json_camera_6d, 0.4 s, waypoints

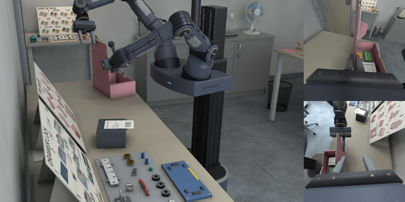R -331 -306 1845, 27 91 -31, -85 8 -52, 53. L -235 -171 1846, -45 16 88, 86 -18 47, 8. Base. Camera 659, 1 -93 -35
{"right": {"position": [-0.331, -0.306, 1.845], "rotation": [0.450, -0.404, -0.797, -0.852, 0.075, -0.519], "gripper": 0.053}, "left": {"position": [-0.235, -0.171, 1.846], "rotation": [-0.235, -0.970, 0.060, 0.862, -0.180, 0.474], "gripper": 0.008}, "base": [0.000, 0.000, 0.000]}

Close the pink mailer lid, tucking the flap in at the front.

{"right": {"position": [-0.288, -0.311, 1.864], "rotation": [0.528, -0.242, -0.814, -0.840, -0.013, -0.542], "gripper": 0.053}, "left": {"position": [-0.234, -0.170, 1.846], "rotation": [-0.238, -0.969, 0.063, 0.861, -0.181, 0.475], "gripper": 0.007}, "base": [0.000, 0.000, 0.000]}
